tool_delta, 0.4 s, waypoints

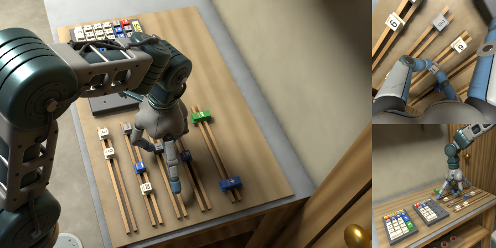R 20 821 518, 0 100 0, 95 0 33, 19, tips 0 -19 157, 124 0 138, 0 19 157, -124 0 138. Camera 865, 8 82 57, 100 -10 0

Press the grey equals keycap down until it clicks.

R499500492500499499481t500505498i494500505m500493497r506500505
